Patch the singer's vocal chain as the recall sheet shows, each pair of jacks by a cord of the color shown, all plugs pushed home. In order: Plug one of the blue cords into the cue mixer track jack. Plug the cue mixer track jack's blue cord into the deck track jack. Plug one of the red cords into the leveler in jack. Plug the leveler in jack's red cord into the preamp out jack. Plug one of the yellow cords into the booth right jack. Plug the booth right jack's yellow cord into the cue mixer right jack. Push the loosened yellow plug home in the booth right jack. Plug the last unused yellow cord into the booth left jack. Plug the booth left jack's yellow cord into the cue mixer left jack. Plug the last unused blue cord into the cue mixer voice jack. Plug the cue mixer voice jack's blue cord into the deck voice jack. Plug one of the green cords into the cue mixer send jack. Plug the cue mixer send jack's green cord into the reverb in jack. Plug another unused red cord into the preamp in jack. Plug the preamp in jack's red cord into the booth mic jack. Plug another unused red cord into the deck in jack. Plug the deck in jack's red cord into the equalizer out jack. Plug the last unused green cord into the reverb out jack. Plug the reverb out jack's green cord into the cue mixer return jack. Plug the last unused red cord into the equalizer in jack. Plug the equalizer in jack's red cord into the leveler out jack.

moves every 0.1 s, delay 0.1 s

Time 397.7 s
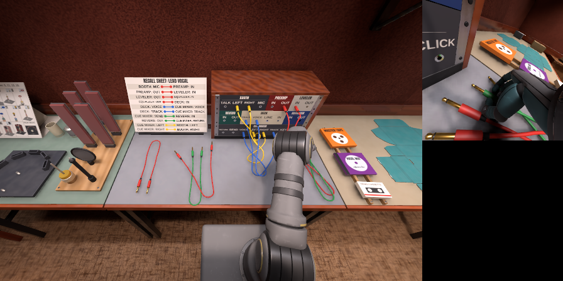C549 R620674380497594533599499513010t515525590i514558593m505536562e552584314 E500549

Ri499501501
Ri499500500
hold
R501505500t500497500i499503500
R501504500
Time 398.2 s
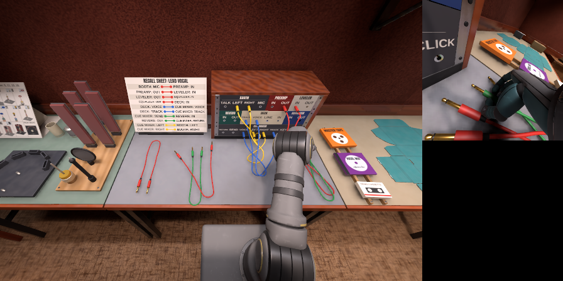C549 R620674380497595533599499513010t515524590i514557592m505536562e552584314 E500549

R501501500i499504500
R501496500
R501490499
R501485497
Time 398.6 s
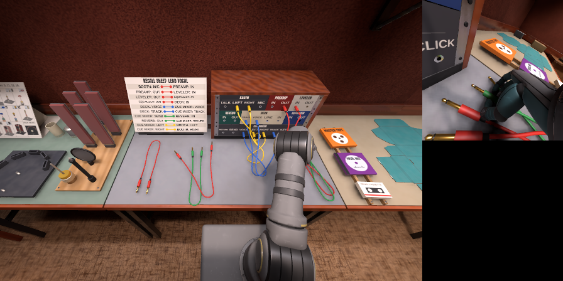C549 R620673379496595532599500513014t515522590i514560592m505536562e552584313 E500549

R500482495i500498500
R500485494t499500500
R501488494
R501492495i500499499
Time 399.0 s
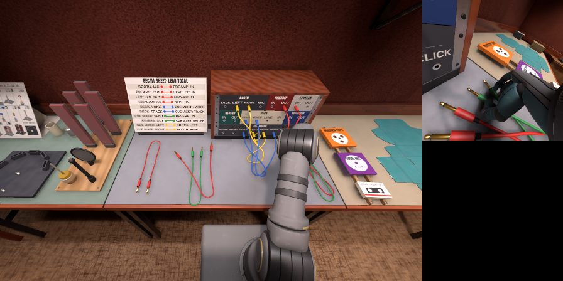C549 R620668378496595532599500513014t514521590i514559592m505536562e553580311 E500549

R501494497
R501497498
hold
hold
